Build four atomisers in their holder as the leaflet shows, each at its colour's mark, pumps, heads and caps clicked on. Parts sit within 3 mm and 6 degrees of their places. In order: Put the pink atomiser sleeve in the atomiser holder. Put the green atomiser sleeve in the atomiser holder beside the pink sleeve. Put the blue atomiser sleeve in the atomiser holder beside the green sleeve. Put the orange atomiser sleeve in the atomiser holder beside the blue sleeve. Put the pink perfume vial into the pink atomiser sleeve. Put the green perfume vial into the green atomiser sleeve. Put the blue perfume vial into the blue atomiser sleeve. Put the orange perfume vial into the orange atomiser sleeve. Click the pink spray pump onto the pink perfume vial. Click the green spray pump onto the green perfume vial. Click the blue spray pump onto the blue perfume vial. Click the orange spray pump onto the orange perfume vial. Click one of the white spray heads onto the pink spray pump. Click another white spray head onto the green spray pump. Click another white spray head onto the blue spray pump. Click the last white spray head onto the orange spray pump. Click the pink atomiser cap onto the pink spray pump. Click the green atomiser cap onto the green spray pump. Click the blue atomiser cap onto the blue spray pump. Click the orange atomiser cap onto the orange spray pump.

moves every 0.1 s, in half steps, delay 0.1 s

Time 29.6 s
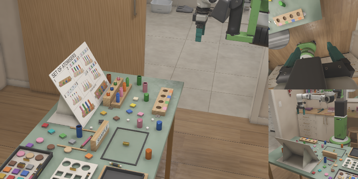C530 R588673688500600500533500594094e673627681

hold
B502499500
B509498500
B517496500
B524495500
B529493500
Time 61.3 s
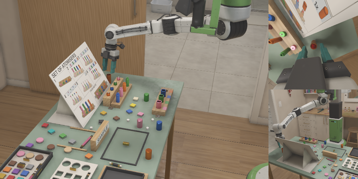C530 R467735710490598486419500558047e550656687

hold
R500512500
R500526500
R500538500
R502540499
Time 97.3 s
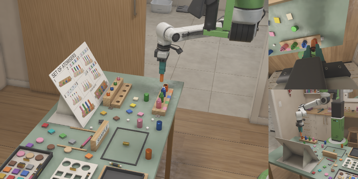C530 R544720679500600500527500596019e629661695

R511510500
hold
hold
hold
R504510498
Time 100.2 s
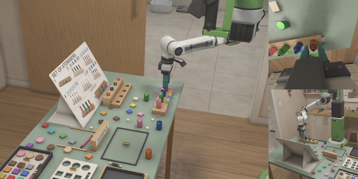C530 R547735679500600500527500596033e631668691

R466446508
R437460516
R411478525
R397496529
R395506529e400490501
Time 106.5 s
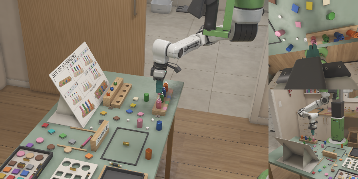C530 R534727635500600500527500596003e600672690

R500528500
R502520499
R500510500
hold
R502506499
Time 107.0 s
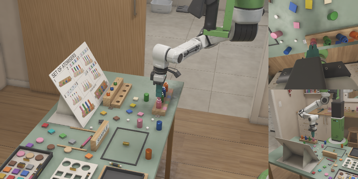C530 R534731636500600500527500596003e601673689

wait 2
R500498500
R500490500
R500490500
hold
R500500500
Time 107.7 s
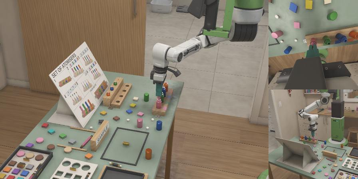C530 R534729636500600500527500596003e601673689

R500506500
R500510500
R500510500
R500506500
hold
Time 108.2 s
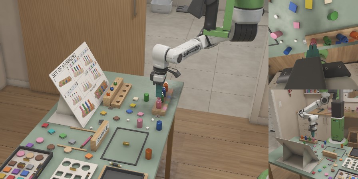C530 R534731636500600500527500596003e601674689

hold
R502506499e499496503
R502512499
R500514500
R500516500
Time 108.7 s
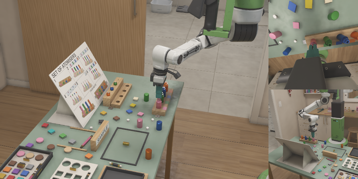C530 R534732636500600500527500596003e601673689

R502516499
hold
R500506500
R500496500
R500492500
R502490499
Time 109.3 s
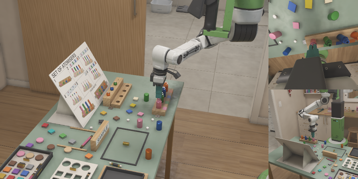C530 R534732636500600500527500596003e601673689

hold
hold
hold
R500504500
R500508500
hold
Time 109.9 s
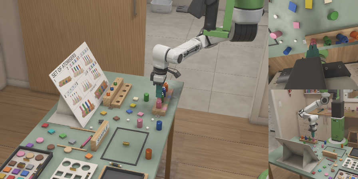C530 R534732636500600500527500596003e601674689

hold
hold
R500500500500500500522
hold
hold
hold
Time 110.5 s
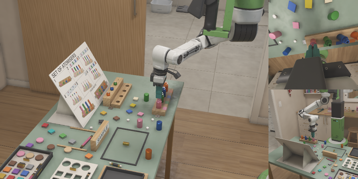C530 R534732636500600500527500596015e601674689

hold
hold
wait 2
R498484501
R492470506500500500503
R469468524
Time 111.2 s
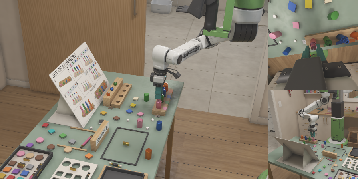C530 R534730636500600500527500596025e600672690

R445478545
R427488559
R420496567e462474503
R416500568e457474501
R417502570e455478495
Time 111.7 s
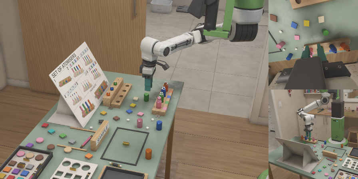C530 R517726650500600500527500596028e591666691

R416504568e453482492
R415504571e447482488
R415504571e444482485
R416506568e439482480
R418510568e434484474
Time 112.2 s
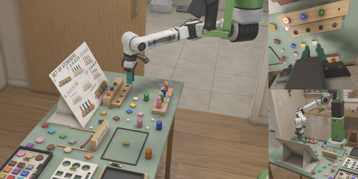C530 R494728669500600499527501596028e575661687

R422514566e434488467
R438528553e441496464
R455538537
R477538518
R493530505
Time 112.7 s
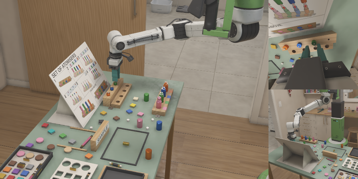C530 R477734682500600499527501596028e561660678

R501518502
hold
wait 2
R502500499500500500473
hold
hold
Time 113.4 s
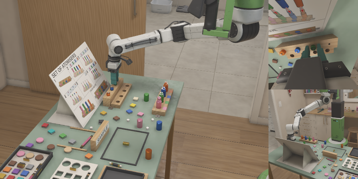C530 R477738683500600500527500596028e561662678

hold
hold
hold
hold
R499500498
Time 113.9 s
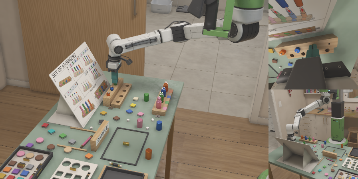C530 R477737683500600500527500596003e561662678

hold
hold
R500500500
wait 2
R500484500
R500466500
R501450502
R502442499
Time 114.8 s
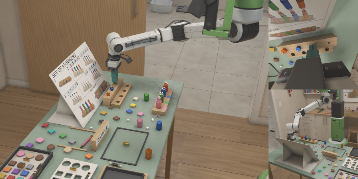C530 R477733683500600500527500596003e562659679

R511436495e516466523
R523436488
R550446474
R574460460
R589476453e575504538
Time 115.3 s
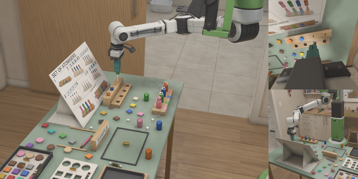C530 R485717679499600500527500596003e573654688

R592486450e574506531
R594494449e575508527
R594496449
R595496448
R595496448
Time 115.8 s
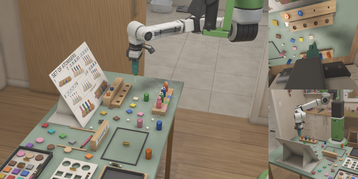C530 R509714665499600500527500596003e593657694

R594498449e565512509
R590500451e560508507
R582504457
R567508463
R544512475
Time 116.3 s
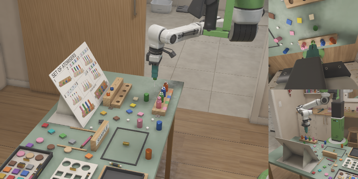C530 R533714653499600500527500596003e608661696

R524514485
R510510493
hold
hold
R504506498
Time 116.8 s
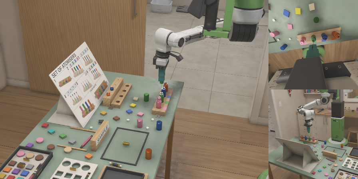C530 R537716650500600500527500596003e610662695

R506514498
R504522498
R502526499
R502530499
R500534500
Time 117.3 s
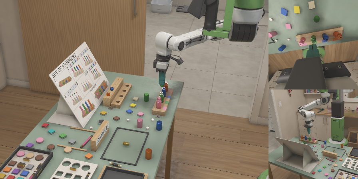C530 R538722649500600500527500596003e612666694

R501538502
R500536500
R500530500
R500520500
R500510500
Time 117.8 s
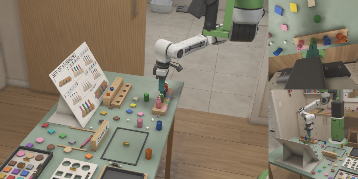C530 R538731650500600500527500596003e613670692

hold
hold
hold
R500506500
R500512500
R500514500
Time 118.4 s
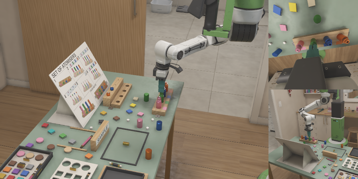C530 R538732650500600500527500596003e613671692

R502516499
R502516499
hold
R502506499
R502496499
R502492499
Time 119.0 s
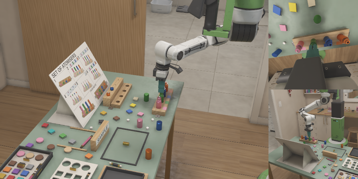C530 R538732650500600500527500596003e613671692

R500490500
hold
hold
hold
R500504500
R500508500e498496501
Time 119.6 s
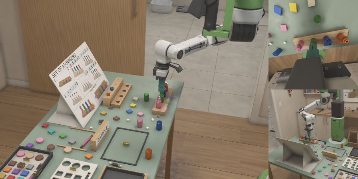C530 R538732650500600500527500596003e613671692

hold
hold
hold
R500500500500500500522
hold
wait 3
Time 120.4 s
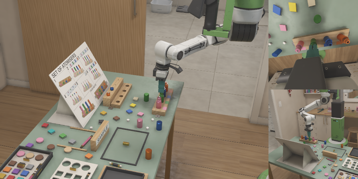C530 R538732650500600500527500596009e613670692

hold
hold
hold
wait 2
R498484501
R492472501500500500503
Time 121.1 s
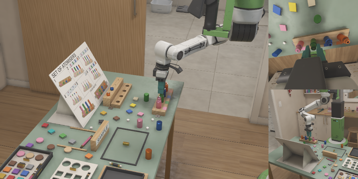C530 R538732650500600500527500596025e613669692

R469472509
R442480516
R421490523
R407498527
R401504527e422488490
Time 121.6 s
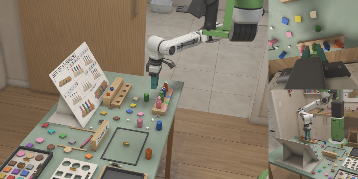C530 R524727654500600500527500596028e599667692

R401506527501500502500e420486486
R403508528e422490481
R401508527e423488476
R401508529e421486473
R401508529e421484468
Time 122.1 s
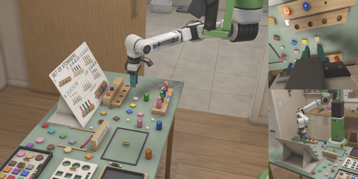C530 R497729661500600499527500596028e577663686

R405510527
R411514525
R431522521
R450526515
R475528508
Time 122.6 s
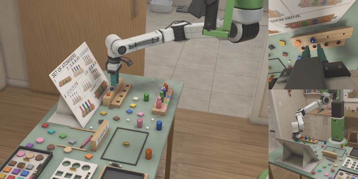C530 R475733668500600499527501596028e558662675

R493524503
R501514502
hold
hold
hold
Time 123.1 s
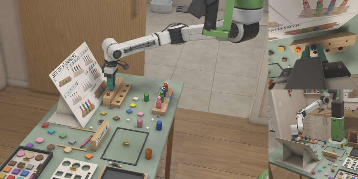C530 R473737668500600500527500596028e558663674

R501500502500500500473
hold
hold
hold
hold
hold
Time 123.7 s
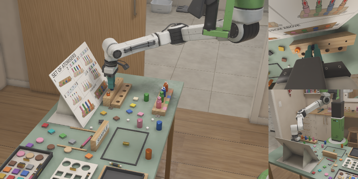C530 R473738668500600500527500596004e558663674

hold
hold
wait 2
R499484498
R499466498e500478511
R501450502
